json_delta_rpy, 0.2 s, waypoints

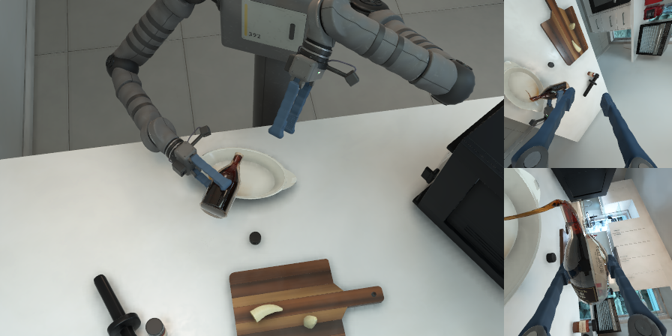R 558 4 137, 43 90 -1, 1 0 100, 75. L 510 131 442, 69 -16 -71, 68 -22 70, 55. Camera 1163 239 1506, -45 -12 -89, -29 96 2

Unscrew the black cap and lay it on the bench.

{"right": {"position": {"x": 0.0, "y": 0.0, "z": 3.0}, "rotation": {"roll": 0.0, "pitch": -1.0, "yaw": 0.0}, "grip": 0.50}, "left": {"position": {"x": -0.2, "y": 0.6, "z": 0.1}, "rotation": {"roll": -0.3, "pitch": 0.6, "yaw": 0.2}}}
